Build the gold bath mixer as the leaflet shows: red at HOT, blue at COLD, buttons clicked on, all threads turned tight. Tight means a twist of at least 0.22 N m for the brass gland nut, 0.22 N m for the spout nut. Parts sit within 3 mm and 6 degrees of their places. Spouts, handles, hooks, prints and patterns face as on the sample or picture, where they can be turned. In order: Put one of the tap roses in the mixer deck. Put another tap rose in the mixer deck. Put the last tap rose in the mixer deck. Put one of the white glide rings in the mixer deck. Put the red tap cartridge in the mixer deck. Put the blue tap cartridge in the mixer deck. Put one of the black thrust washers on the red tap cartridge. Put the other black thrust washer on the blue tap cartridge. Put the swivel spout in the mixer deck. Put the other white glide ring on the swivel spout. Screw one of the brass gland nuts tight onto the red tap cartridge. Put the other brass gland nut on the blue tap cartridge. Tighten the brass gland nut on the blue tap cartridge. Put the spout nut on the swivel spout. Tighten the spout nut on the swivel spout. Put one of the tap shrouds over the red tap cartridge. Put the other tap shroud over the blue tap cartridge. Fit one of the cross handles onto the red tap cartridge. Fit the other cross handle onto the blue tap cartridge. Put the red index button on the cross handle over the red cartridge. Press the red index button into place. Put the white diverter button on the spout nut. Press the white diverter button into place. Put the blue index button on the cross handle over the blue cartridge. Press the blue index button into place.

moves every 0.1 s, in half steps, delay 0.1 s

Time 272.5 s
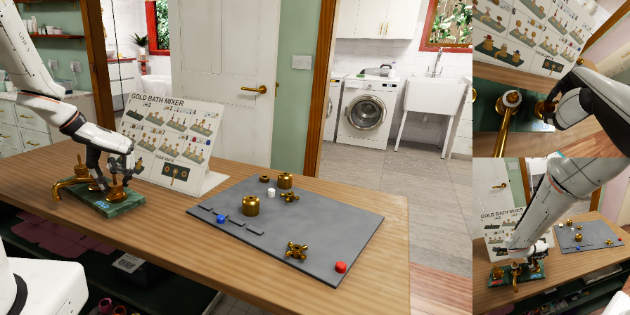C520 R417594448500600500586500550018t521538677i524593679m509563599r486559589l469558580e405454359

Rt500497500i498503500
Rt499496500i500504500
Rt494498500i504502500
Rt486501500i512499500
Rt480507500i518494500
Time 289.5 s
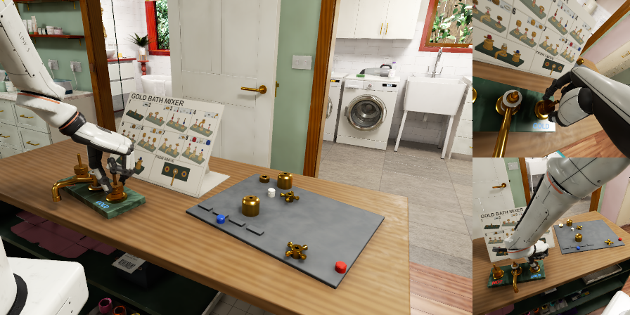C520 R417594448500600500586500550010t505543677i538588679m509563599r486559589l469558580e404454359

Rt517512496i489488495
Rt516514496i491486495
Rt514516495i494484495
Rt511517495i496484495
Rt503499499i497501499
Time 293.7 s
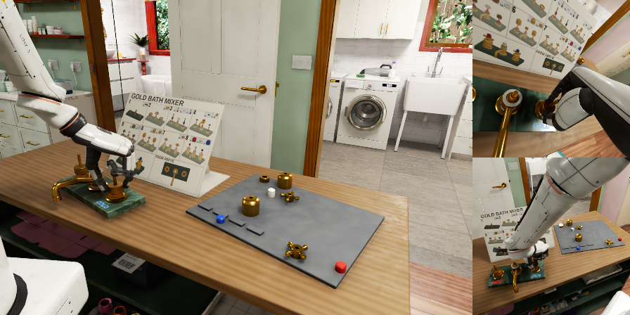C520 R417595448500600500586500550018t521538676i521593678m509562601r486557590l470556581e404454359

Rt503533489m500500496r500500496l501501497
Rm500500496r500501496l501501497
Rm500500496r500501496l500501497
Rm500500496r500501496l500501497
R500502498500510500500m500500496r500501496l500501497
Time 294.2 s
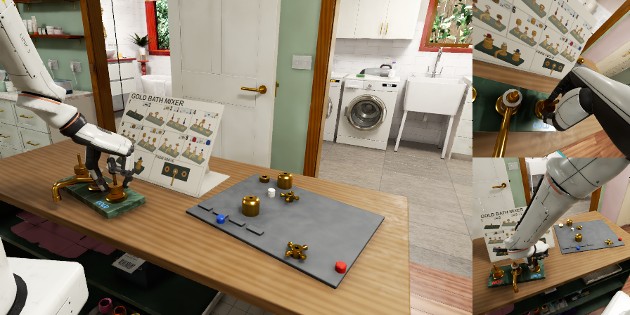C520 R417595448500600500586500550017t521539676i521593678m509562595r486558584l470558576e405454359

R500502498500522500500i506467488m500500496r499501496l500501497
R501502496500528498500
R503500497500528500500m500501497r499502498l500501498
R503500497500528500500
R503500497498528500500
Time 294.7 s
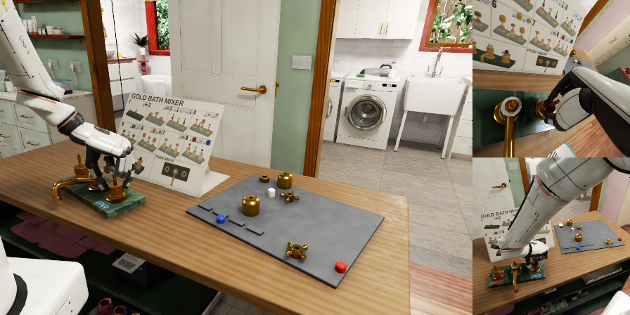C520 R417595448500600501596500530017t516539676i524592678m509563589r485560580l469560572e403456363

R501500496498530500500t510533490m500501500r500502499
R501500494500530500500
R501500494500524500500t513533490
R501500494498516500500
R500498498500500500500
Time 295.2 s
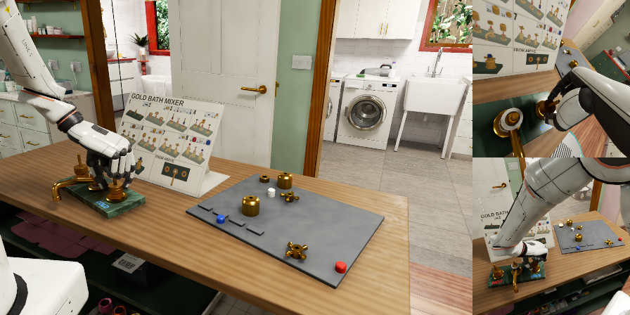C520 R417595449500600500600500509018t515539676i524592678m509564589r486561579l469560572e401459368

hold
Rt514533489i502468488
hold
hold
Rt514532490i505470490
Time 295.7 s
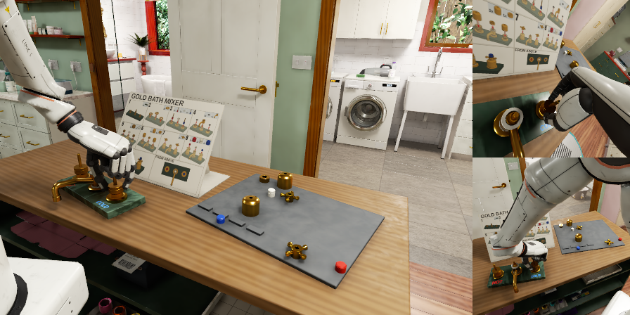C520 R417595449500600500599500513018t517539676i521593678m509564589r486561579l469560572e401458367

Rt507516496i502485496
R501496496t499500500i500499500
Rt500499500i500501500
R501494496t500499500i499501500
R500492498t501499500i500501500
R500490498t500497500i500502500
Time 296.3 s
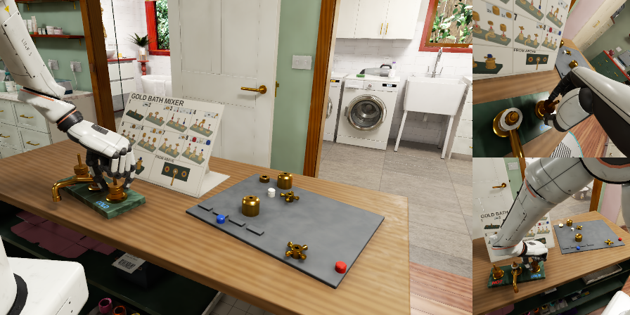C520 R417594448500600500599500511022t516536676i521596678m509564589r486561579l469560572e401458367

R500476498t503492500i501507499m500501504r500499502l500499502
R502462498t504494500i500507499m500497510r500497509l501497508
R502450498t504497500i500504500m500497511r500498506l501498505
R502446498m499499510r500496506l501498507
R500448498t501501500r500497505l501499506
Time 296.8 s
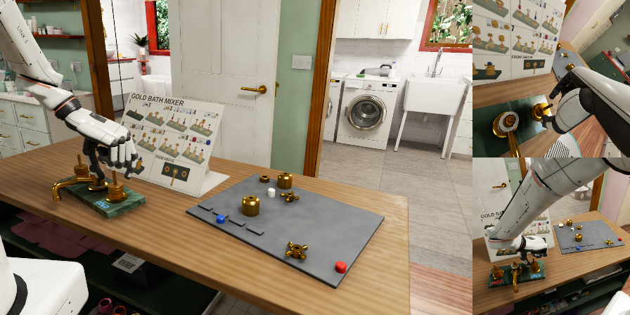C520 R417584448500600501599500511031t521530676i521603678m509561602r486558587l469557579e403455361

R500456498m500500503
R500474498m500500502r500500503
Rr500501502l500500501
Rr500501502
Rr500501502
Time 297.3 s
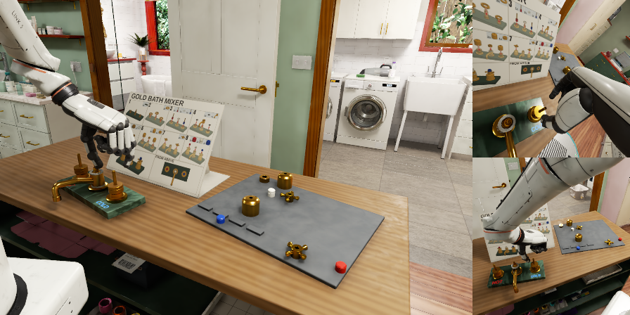C520 R417578448500600500599500511030t521531676i522603678m509562605r486557593l469556584e403453358

hold
hold
R502498498
R504498499
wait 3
R515488497500498500500t501502500i500498500
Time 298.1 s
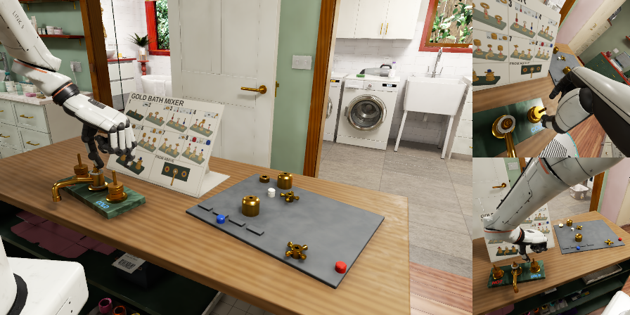C520 R417578449500600500599500511030t521531676i522603678m509562605r486557594l469556584e404453358

R533478497500496500500t501510499i501490499m500500497r500500497l501500498
R558476497500490500500t500503500i500496500m500501500r500500499l501500500
R581484496500482500500t500497500i500502500m500500501r500500501
R599488496502476500500
R610492494502472498500t500497501i499503500m500500501
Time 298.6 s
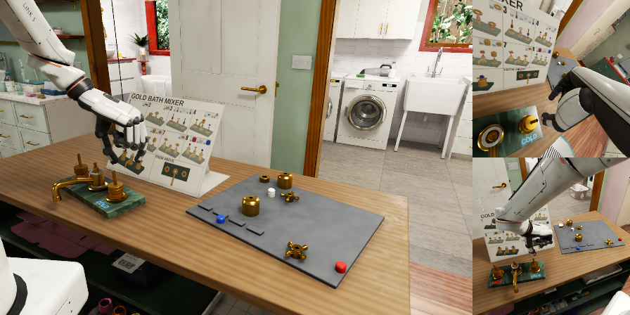C520 R431574448500600500598500522026t521533676i522600678m509562605r486557594l470556584e410450351

R612494495500470498500
R611496499500468498500
R610496504502464498500
R607498508503464497500
R605498516503464497500
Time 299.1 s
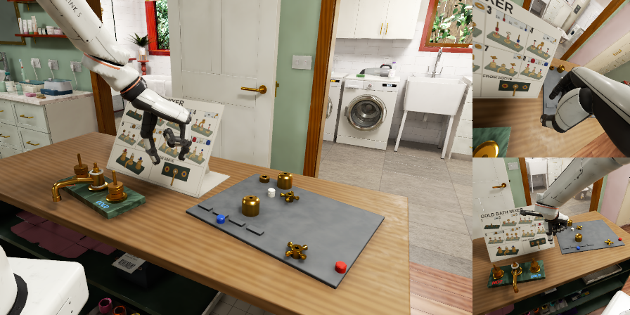C520 R461573449499600500586501551029t521531677i521602678m509562605r486557594l470556584e418449346

R598498522500466498500
R583496525502472498500
R566496525503476497500
R560496526503476497500
R557496527502478498500
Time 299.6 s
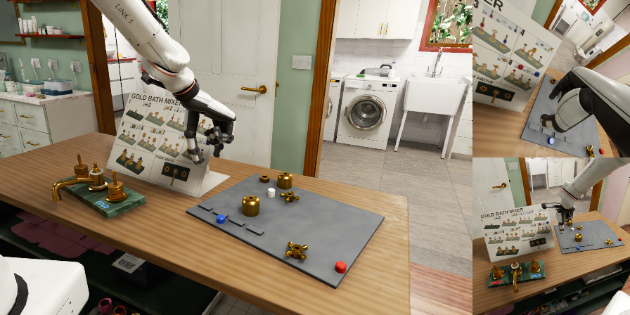C520 R484574456499600499568501574029t521531677i521602678m509562605r486557594l470556584e428452352

R555498529502480498500
R552498532502480498500
R552498534502478498500
R555498539502478498500
R557498546502476500500
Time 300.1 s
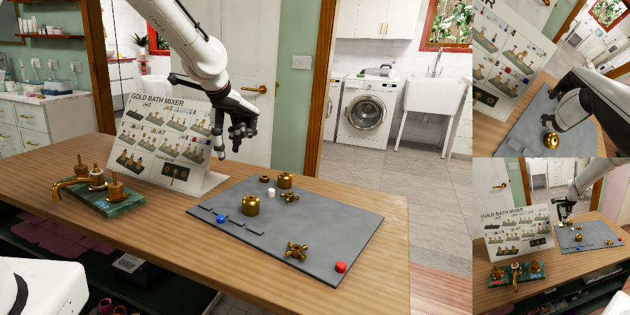C520 R499573465500600499551501586029t521531677i521602678m509562605r486557594l470556584e438458360

R562504553502474500500
R570512561502472500500
R573526566502472500500
R571544565504472499500
R558562552504478499500
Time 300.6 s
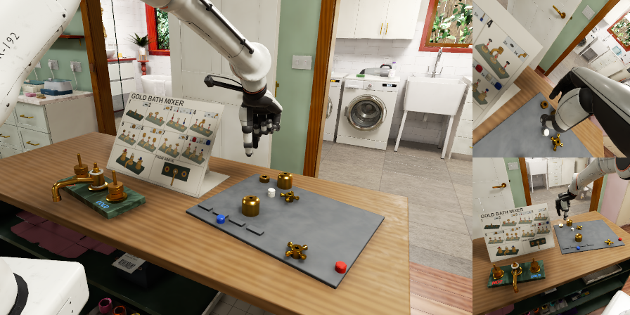C520 R518578481500600498527502596029t521531677i521602678m509562605r486557594l470556584e455478375

R543578538504486499500
R527584527504492499500
R511574513
R501550504
R496524499
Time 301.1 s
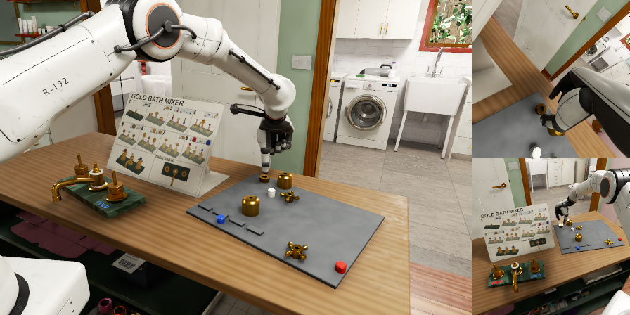C520 R527598489500600499517501599029t521531677i521602678m509562605r486557594l470556584e464495382

hold
hold
R498496500500500500500
hold
R498502500t500507500i500496500
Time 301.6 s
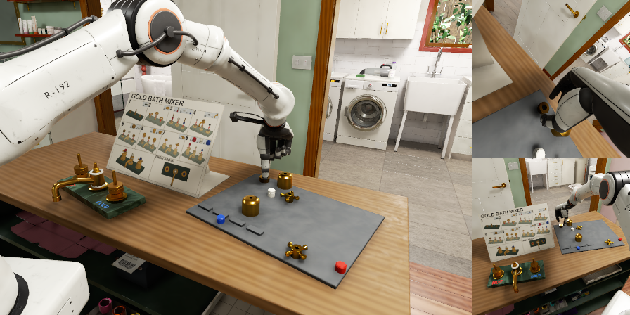C520 R527599489500600500517500598029t521531677i521602678m509562605r486557594l470556584e464495382

R496514501
R496522501500498500500t500506500i500495500
R496524499t500505500i500495500
R498520498t500505500i500495500
Rt500500499i500495500
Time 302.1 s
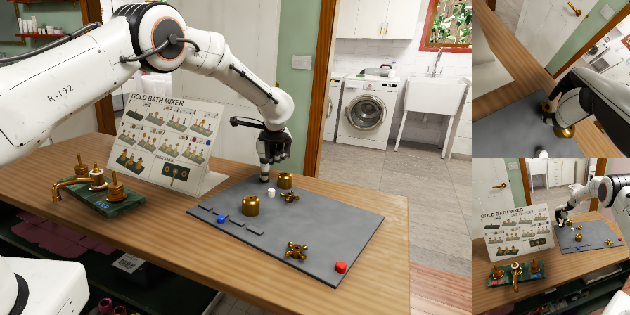C520 R526605489500600500516500599017t521540677i522596678m509562605r486557594l470556584e465498384

Rt500498500i500495500
Rt500504499i500498499
Rt501511498i501495498m500500497r500500497l500500498
Rt501515496i501491497m500499495r500500496l500500496
Rt501513497i501489497m500500495r500500496l501500496
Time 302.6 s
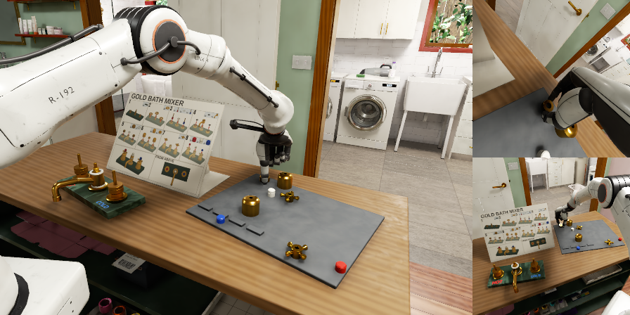C520 R527605489500600500516500599014t522543676i522594678m509562603r486557592l470556583e465498384

Rt501511497m500500495r500500496l501501496
Rm500500496r500500496l501501497
Rm500500496r500501496l500501497
Rm500500496r500501496l500501497
Rm500500496r500501496l500501497
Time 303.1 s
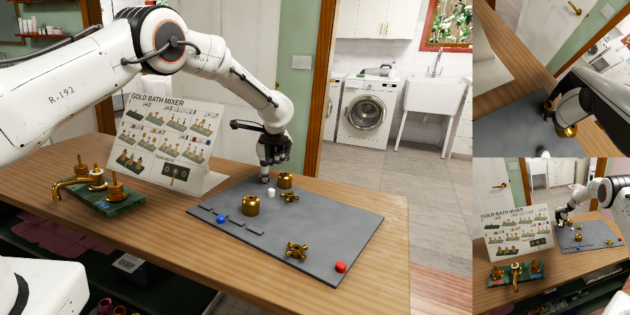C520 R527605489500600500516500599013t522543676i522593678m509562596r486557586l470557577e465498384

Rm500500496r499501496l500501497
R496496499m500501496r499501497l500501497
hold
R496494499m500502498r500502498l500501499
hold
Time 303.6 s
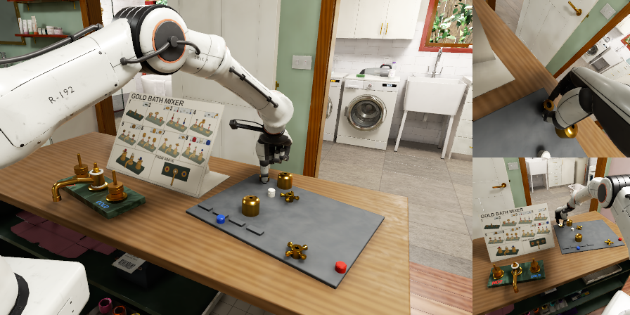C520 R526605489500600500516500599013t522543676i522593678m509563590r486558581l469559573e465498384

hold
R498478498r499502499
R498454498
R497430497
R495418495
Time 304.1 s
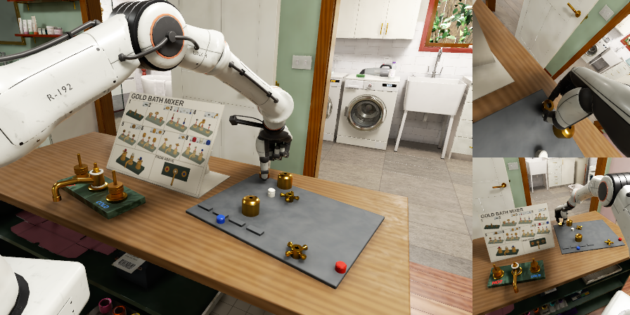C520 R526599489500600500517500599014t522543676i521593678m509564589r485561579l469560572e463494382

R491402496
R489394493
R484390490500496500500
R478394487500494500500
R473396484498488502500
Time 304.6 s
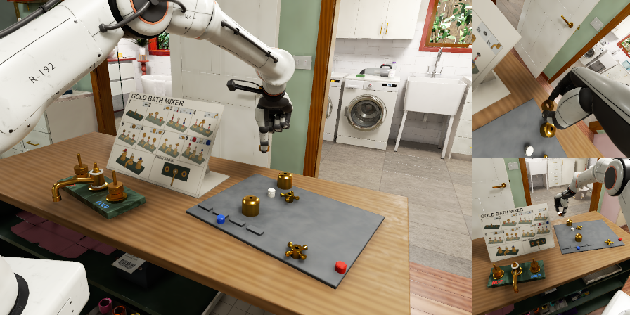C520 R524572488501600501515499599014t522543676i521593678m509564589r485561579l469560572e458481376

R466396480498482502500
R455404471498476500500
R444412465500474502500
R431426460500474502500
R420442455498472502500
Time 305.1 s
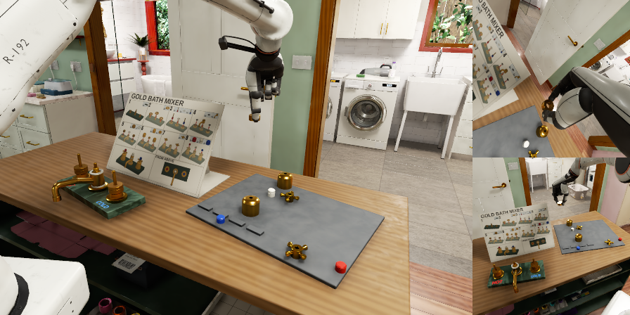C520 R512547481501600501496499600014t522543676i521593678m509564589r485561579l469560572e451468368

R409462449498470502500
R408480446497470503500
R403492447497468503500
R402498453498466502500
R397500458497466503500
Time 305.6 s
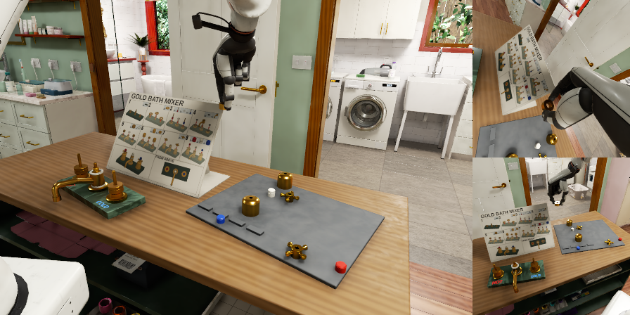C520 R488540468501600501469499595014t522543676i521593678m509564589r485561579l469560572e438456356

R396500462497466503500
R396500470497466503500
R393500476498466502500
R391498481498466502500
R390498487497466503500
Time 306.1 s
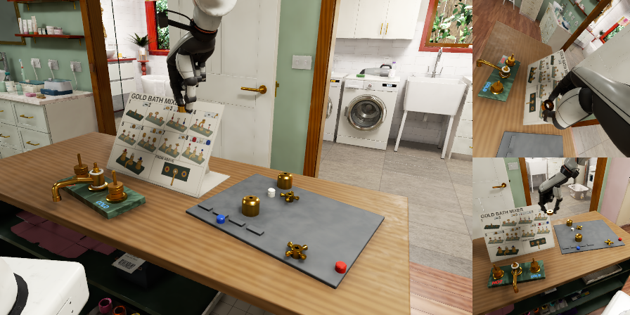C520 R460540459501600501441500581014t522543676i521593678m509564589r485561579l469560572e429451349

R391500494499468504500
R389502499500468502500
R390500506500468502500
R391504510497470503500
R395512513499472504500
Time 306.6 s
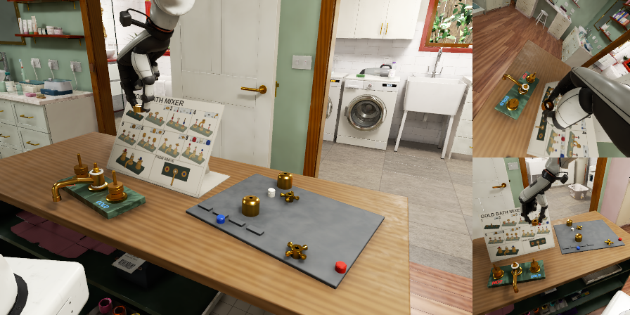C520 R430540459501600500419501559014t522543676i521593678m509564589r485561579l469560572e422451351

R396524513500474502500
R405540513500476502500
R413558511502478502500
R428576508502480502500
R445588506502484502500
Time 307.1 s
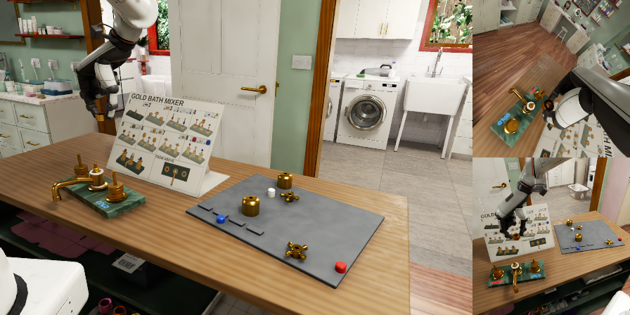C520 R404551463501600500408501539014t522543676i521593678m509564589r485561579l469560572e418454360

R464594504502492502500
R477594501
R490580500
R498560498
R500532498
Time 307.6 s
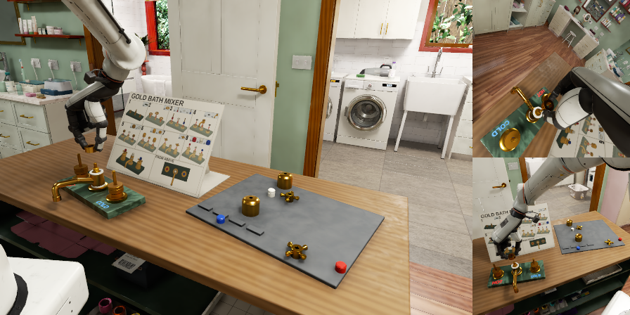C520 R397575464501600499406501534014t522543676i521593678m509564589r485561579l469560572e418459369

hold
hold
R502498498
hold
hold
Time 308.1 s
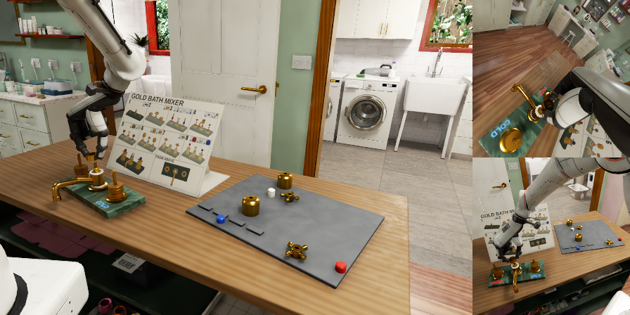C520 R397577464500600500406500534014t522543676i521593678m509564589r485561579l469560572e418459370

R502498498
R505500497
hold
R500498498
Rt500510498i502488497
hold
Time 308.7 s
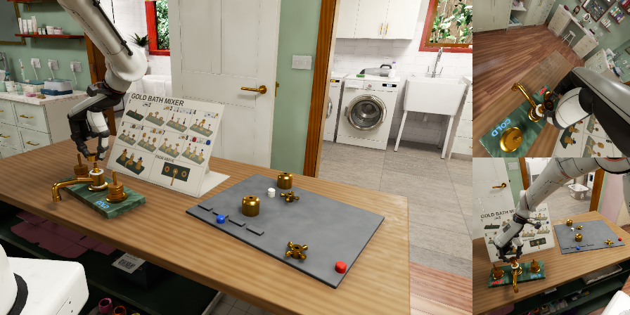C520 R397578464500600500406500534014t522543676i521593678m509564589r485561579l469560572e418460370

R500500500t501511497i502489497
R502504502
R502508502
R500508500
R500508498
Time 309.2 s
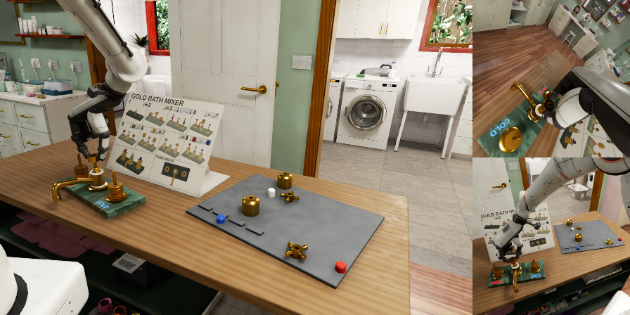C520 R397579465500600500406500534014t521543676i522593677m509564589r485561579l469560572e419460371

R501508496500498500500
R501508496
R500508498
R500508498
R500508498
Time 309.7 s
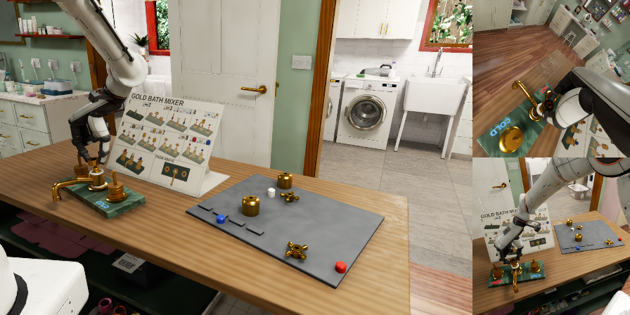C520 R397582464500600500406500533014t521543676i522593677m509564589r485561579l469560572e419461373

R500508498
R500508498
R500508498
R500508498
R500508498
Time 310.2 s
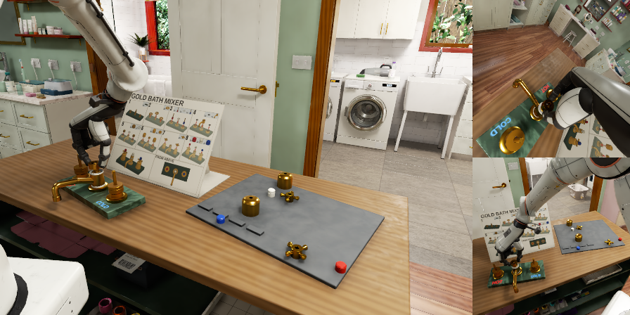C520 R397585464500600500406500533014t521543676i522593677m509564589r485561579l469560572e419462374

R500510498
R500508498
hold
R500498498
hold
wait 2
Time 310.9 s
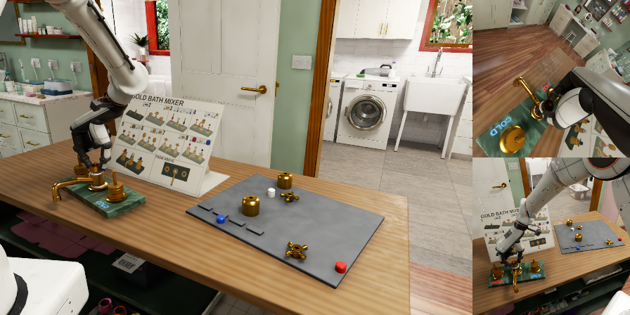C520 R397587465500600500406500533015t521542676i522592677m509564589r485561580l469560573e419463375

hold
Rt501510498m500500501r500500501l500500501
Rt500498500i500502500m500500503r500499502l500499502
Rt499495500i501505500m500499504r500499503l501499503
Rt493497500i507503500m500499504r500499503l501499503
Rt485502500i514498500m500500503r500500503
Rt481508500i517492500m500500502r500500502l501500502
Rt485510500i514491500m500500502r500500502
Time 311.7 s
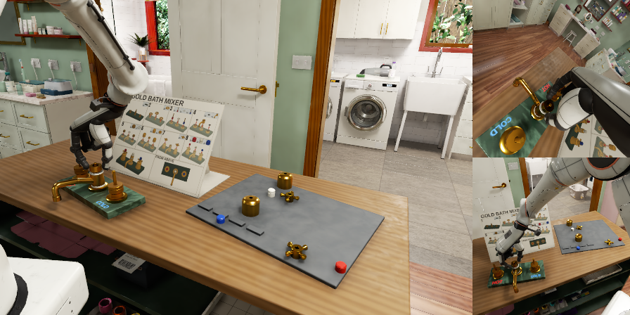C520 R397587465500600500406500533015t505541677i537592677m509563595r486560584l469558577e419463375

Rt495511499i505491499m500500502l501500502
Rt506512499i497489498
Rt511513499i493487497m500500501r500499501
Rt511507500i493490497m500500501
Rt511506500i493491497r500500501
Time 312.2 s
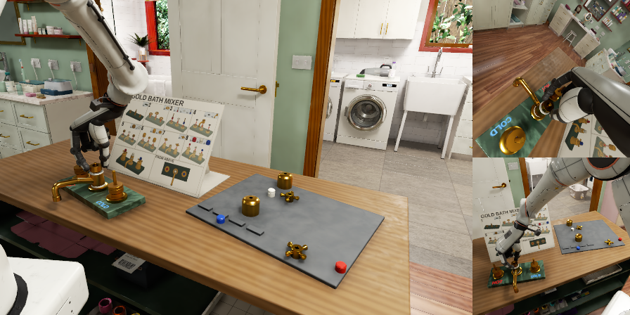C520 R397587465500600500406500533000t502552676i541583677m509563597r486559586l469558578e419463375

Rt512506499i493492497m500500501l500500501
Rt513507498i492492496
Rt514508497i491492496
Rt515509497i491491496
Rt515511496i492490496
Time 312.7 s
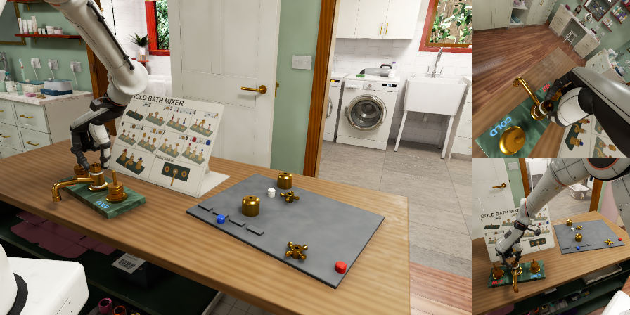C520 R397587465500600500406500533011t511544677i531590678m509563598r486560587l469558579e419463375

Rt514513496i493488496m500500501
Rt512514496r500500501
Rt506500500i497501500
Rt503497500i498504500
Rt502496499i499505499
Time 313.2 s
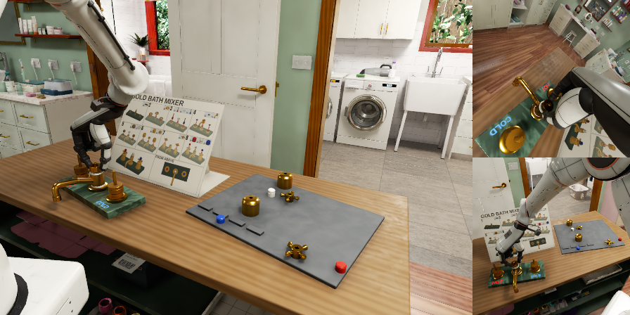C520 R397587465500600500406500533017t522540677i521594678m509563599r486559588l469558579e419463375

Rt497497499i503503499
Rt487500500i511500500
Rt480506500i518494500
Rt481511500i518490500
Rt490511500i510490500
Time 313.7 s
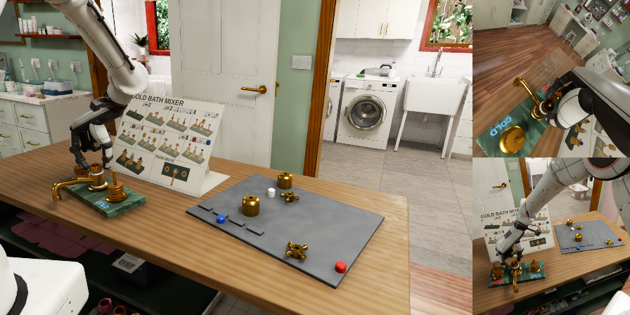C520 R397587465500600500406500533012t503543676i540590677m509563599r486559588l469558579e419463375

Rt501512500i500489499
Rt509513499i494487497
Rt510512498i492488496
Rt511507499i493491497
Rt512506499i493492497
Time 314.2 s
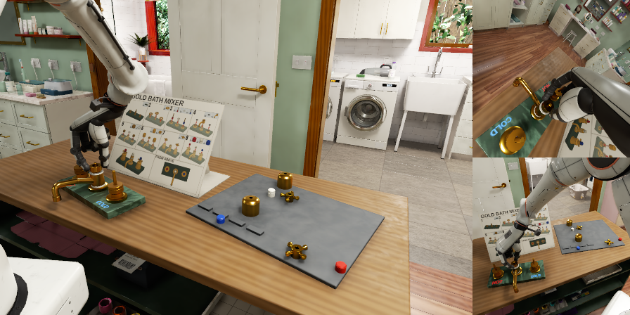C520 R397587464500600500406500533001t502552676i540584677m509563599r486559588l469558579e419463375

Rt513506499i493492497
Rt514507498i492492496
Rt515508497i491492496
Rt516510496i491491495
Rt515512496i492489496
